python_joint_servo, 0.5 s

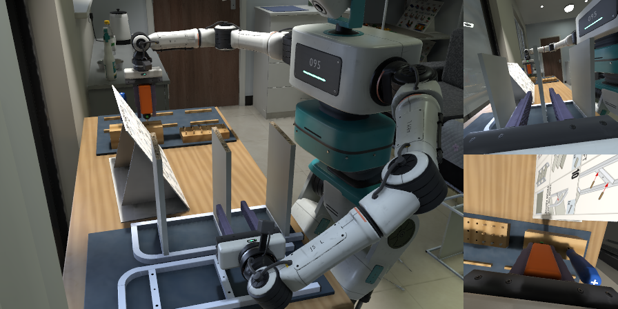R joints 87 72 -87 64 -90 89 -88, 461 -583 124, 0 2 -100, 99 -16 0, 42. L joints 73 49 -111 62 8 87 55, 457 169 149, -17 -99 0, -99 17 1, 45. Torso joints 329. Base. Camera 795 916 675, -37 -82 -43, -91 41 0
right.servo_j([1.514, 1.252, -1.525, 1.120, -1.563, 1.557, -1.538])
right.gripper.move(0.042)
left.servo_j([1.269, 0.851, -1.937, 1.084, 0.142, 1.514, 0.967])
left.gripper.move(0.045)
torso.move(0.329)
base.move(0.000, 0.000, 0.000)

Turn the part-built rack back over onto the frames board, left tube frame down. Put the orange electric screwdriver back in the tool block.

right.servo_j([1.516, 1.250, -1.526, 1.121, -1.571, 1.560, -1.535])
right.gripper.move(0.054)
